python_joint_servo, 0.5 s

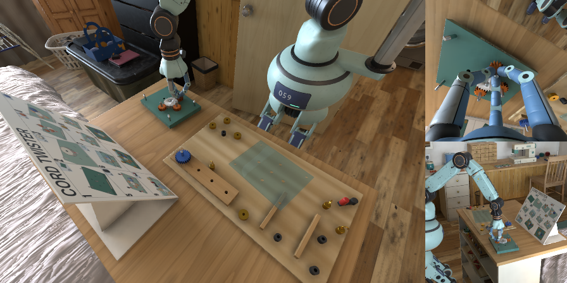R joints 40 37 103 9 34 -132, 363 -330 849, 1 0 -100, 10 99 0, 4, tips 0 -10 147, 10 6 146, -8 4 147. Torso joints 270. Base. Camera 741 173 1306, -47 -42 -78, -64 76 -2
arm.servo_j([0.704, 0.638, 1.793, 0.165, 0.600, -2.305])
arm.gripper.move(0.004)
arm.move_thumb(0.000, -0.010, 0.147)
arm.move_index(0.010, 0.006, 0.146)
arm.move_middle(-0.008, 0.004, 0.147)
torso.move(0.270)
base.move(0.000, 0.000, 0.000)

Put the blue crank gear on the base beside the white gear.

arm.servo_j([0.703, 0.601, 1.795, 0.157, 0.635, -2.294])
arm.gripper.move(0.020)
arm.move_thumb(0.000, -0.018, 0.146)
arm.move_index(0.015, 0.009, 0.146)
arm.move_middle(-0.015, 0.008, 0.146)
